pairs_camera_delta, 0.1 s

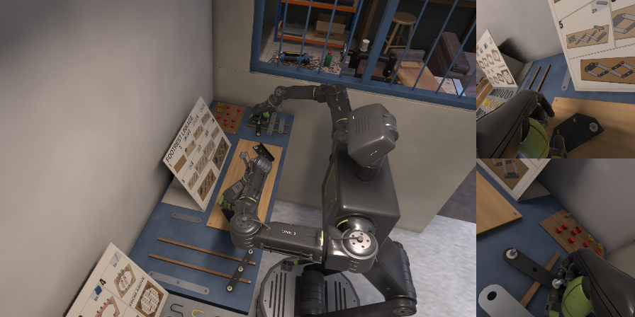R 108 -184 1793, -3 70 71, -100 -7 2, 10, tips 17 29 106, 18 64 107, 7 44 68, -10 41 60, -21 40 54. L -26 188 1334, -6 70 71, 88 -30 37, 20, tips 16 -21 106, 17 -70 107, 6 -43 74, -10 -40 65, -21 -39 59. Base. Camera 1950, 4 -70 -71

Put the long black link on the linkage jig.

R: position x=+0 y=-2 z=-2 rotation rx=+0.0 ry=+0.0 rz=+0.0 grip=-4 thumb thumb_x=+0 thumb_y=+3 thumb_z=-2 index index_x=+1 index_y=-5 index_z=-2 middle middle_x=+0 middle_y=+0 middle_z=+0 ring ring_x=+0 ring_y=+0 ring_z=+1 little little_x=+1 little_y=+0 little_z=+0 | L: position x=+0 y=-2 z=-7 rotation rx=+0.0 ry=+1.4 rz=+0.7 grip=-1 thumb thumb_x=+0 thumb_y=-1 thumb_z=+0 index index_x=+0 index_y=-1 index_z=+0 middle middle_x=+0 middle_y=+0 middle_z=+1 ring ring_x=+0 ring_y=+0 ring_z=+1 little little_x=+1 little_y=+0 little_z=+1 | base forward=+0 left=+0 turn_left=+0.0
